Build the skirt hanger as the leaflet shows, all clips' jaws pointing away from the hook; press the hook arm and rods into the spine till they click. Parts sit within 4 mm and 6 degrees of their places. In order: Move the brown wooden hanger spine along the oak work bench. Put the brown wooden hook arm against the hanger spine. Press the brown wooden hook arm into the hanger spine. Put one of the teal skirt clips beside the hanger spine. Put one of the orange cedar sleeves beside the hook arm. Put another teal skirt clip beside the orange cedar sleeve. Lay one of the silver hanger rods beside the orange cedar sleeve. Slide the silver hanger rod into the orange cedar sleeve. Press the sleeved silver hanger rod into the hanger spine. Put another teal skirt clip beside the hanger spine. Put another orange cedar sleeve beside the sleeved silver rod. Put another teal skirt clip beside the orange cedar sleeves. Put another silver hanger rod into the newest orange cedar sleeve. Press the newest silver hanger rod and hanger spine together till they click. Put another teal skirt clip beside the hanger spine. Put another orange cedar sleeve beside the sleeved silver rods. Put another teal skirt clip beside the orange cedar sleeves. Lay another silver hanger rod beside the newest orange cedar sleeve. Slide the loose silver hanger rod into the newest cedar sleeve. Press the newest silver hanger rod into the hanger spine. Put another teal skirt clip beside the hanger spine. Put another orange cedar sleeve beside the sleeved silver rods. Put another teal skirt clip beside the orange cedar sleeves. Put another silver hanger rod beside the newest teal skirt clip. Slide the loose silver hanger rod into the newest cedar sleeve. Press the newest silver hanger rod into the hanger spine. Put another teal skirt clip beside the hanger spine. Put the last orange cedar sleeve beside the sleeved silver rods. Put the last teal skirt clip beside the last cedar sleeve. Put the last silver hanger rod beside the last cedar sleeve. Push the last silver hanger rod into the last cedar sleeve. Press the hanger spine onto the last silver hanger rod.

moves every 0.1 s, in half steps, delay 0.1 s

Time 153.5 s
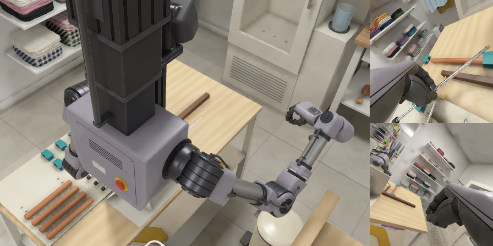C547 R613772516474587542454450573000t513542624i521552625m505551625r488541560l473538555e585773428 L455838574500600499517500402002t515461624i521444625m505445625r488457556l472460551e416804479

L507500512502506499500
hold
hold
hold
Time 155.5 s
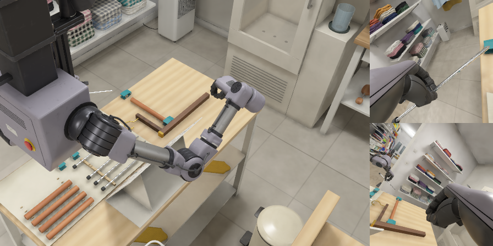C547 R540772548474587543454450574000t513542624i521552625m505551625r488541560l473538555e516773459 L385838610500600500512500401002t515461624i521444625m505445625r488457556l472460551e348804516

B493531500
B495522500
Lt502482493 B497512500
hold
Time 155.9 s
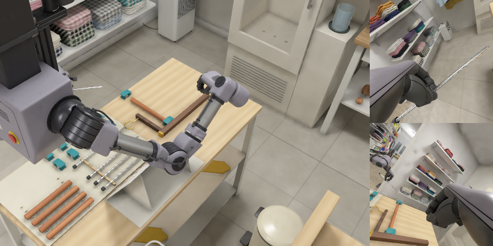C547 R529772554474587542454450574000t513542624i521552625m505551625r488541560l473538555e502773465 L373838616500600500512500401002t515461624i521444625m505445625r488457556l472460551e334804522

hold
L521500528500516500500 B500500500
L537500558501530502500
L542496571501536502500
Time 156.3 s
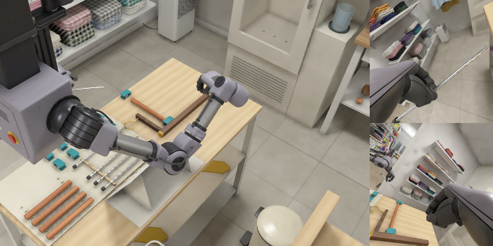C547 R529772553474587542454450574000t513542624i521552625m505551625r488541560l473538555e501773466 L376838619500600500503500400002t515461624i521444625m505445625r488457556l472460551e334803525

L542498567501536502500
L544500566500536500500
L543498568500536500500
L544496570503538501500
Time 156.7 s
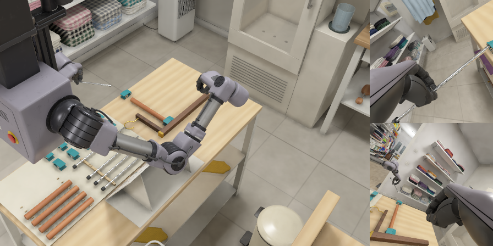C547 R529772554474587542454450574000t513542624i521552625m505551625r488541560l473538555e501773466 L385838634498600500477500403002t515461624i521444625m505445625r488457556l472460551e339802539

L543498568503538501500
L542500567500536500500
L545500568500536500500
L543508564503536501500
